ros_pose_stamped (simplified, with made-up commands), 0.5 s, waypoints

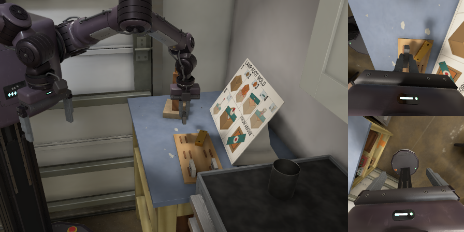R 304 -46 306, 0 0 -100, 0 -100 0, 110. L 358 496 125, 0 0 -100, 74 67 0, 13. Base. Camera 989 -444 774, -51 70 -51, 80 60 3
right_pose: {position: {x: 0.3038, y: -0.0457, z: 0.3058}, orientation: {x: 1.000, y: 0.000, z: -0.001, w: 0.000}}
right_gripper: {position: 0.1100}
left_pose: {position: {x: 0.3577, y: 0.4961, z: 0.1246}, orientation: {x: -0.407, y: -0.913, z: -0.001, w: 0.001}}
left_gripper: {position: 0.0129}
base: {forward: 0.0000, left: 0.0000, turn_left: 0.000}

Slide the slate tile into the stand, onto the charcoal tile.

right_pose: {position: {x: 0.3039, y: -0.0451, z: 0.3058}, orientation: {x: 1.000, y: 0.000, z: 0.000, w: 0.000}}
left_pose: {position: {x: 0.2586, y: 0.6019, z: 0.2660}, orientation: {x: -0.475, y: -0.880, z: 0.000, w: -0.001}}
left_gripper: {position: 0.0000}
